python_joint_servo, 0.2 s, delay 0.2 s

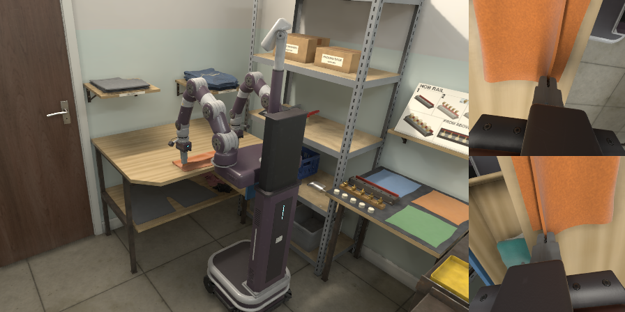R joints -4 31 16 110 2 28 -88, 394 -162 855, -11 1 -99, 99 1 -11, 3. L joints 5 34 12 113 -2 27 -93, 397 219 853, -9 1 -100, -100 0 9, 2. Torso joints 675. Base. Camera -1127 1117 1744, 69 -58 -43, -62 -78 6
right.servo_j([-0.072, 0.548, 0.280, 1.926, 0.031, 0.495, -1.536])
right.gripper.move(0.003)
left.servo_j([0.081, 0.587, 0.217, 1.964, -0.028, 0.465, -1.627])
left.gripper.move(0.002)
torso.move(0.675)
base.move(0.000, 0.000, 0.000)

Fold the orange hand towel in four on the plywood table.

right.servo_j([-0.078, 0.613, 0.263, 1.979, 0.035, 0.423, -1.534])
right.gripper.move(0.000)
left.servo_j([0.084, 0.607, 0.287, 1.960, -0.039, 0.411, -1.618])
left.gripper.move(0.000)
torso.move(0.677)
